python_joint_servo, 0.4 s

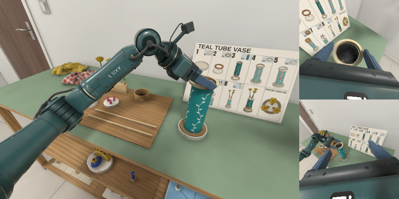R joints 30 91 36 118 -65 72 12, 341 -310 456, 83 48 -29, 51 -86 5, 110. L joints 72 21 -47 94 -100 69 -8, 532 -46 231, 30 -79 -53, -94 -34 -1, 88. Torso joints 251. Base. Head 14 34. Camera 115 22 417, 80 20 -56, 25 -97 0
right.servo_j([0.518, 1.595, 0.625, 2.066, -1.140, 1.254, 0.203])
right.gripper.move(0.110)
left.servo_j([1.263, 0.363, -0.819, 1.643, -1.743, 1.200, -0.141])
left.gripper.move(0.088)
torso.move(0.251)
base.move(0.000, 0.000, 0.000)
head.move(0.251, 0.600)

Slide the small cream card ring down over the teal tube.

left.servo_j([1.246, 0.367, -0.826, 1.648, -1.749, 1.189, -0.146])
left.gripper.move(0.082)
